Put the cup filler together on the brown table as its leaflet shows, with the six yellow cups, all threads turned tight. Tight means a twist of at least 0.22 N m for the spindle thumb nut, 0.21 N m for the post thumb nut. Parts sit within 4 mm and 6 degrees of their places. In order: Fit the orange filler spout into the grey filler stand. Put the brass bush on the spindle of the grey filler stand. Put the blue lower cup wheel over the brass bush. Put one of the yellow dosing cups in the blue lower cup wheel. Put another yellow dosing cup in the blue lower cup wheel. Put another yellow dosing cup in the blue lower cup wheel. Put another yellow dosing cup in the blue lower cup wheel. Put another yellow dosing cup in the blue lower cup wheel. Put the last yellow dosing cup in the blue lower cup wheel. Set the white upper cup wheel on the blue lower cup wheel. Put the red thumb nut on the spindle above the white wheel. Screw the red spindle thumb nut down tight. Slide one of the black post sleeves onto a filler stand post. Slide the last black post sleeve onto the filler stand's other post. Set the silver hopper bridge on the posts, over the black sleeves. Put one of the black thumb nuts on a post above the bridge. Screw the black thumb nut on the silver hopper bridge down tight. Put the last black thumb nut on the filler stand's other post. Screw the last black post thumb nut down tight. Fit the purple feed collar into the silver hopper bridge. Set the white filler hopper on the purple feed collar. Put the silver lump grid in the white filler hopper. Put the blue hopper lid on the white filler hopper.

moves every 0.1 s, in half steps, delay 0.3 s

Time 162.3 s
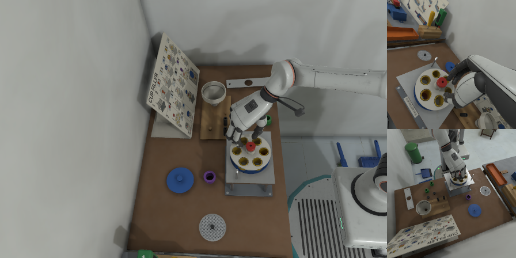C557 R522740391500600499407500464039t522536676i534597678m509596678r486557594l470555585e634649353

R527498446t506507500
R549498477t505509499
R549498515t501503500
R515500550t499500500
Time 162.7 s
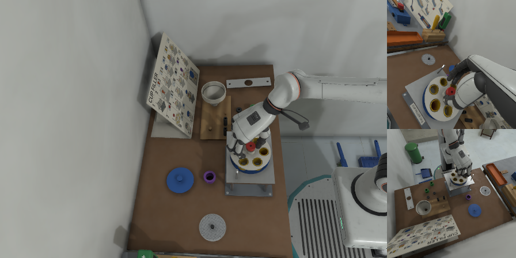C557 R524740379500600500407500465044t520531677i534597678m509597678r486557594l470555585e640649349

R483502573t499499500
R473504586
R468504563m499491498
R458502516i498491499m500498500
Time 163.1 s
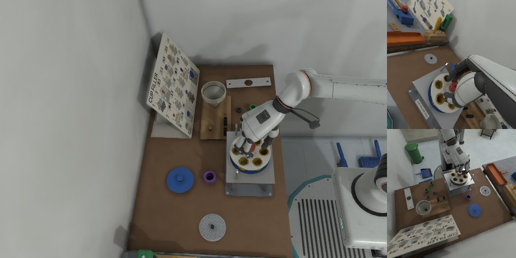C557 R530740383499600500407499464043t522537677i534597678m510605679r486557594l470555585e645649345

R465500470
R493498447i500499500m500501500
R514498441i500501500
R520498436
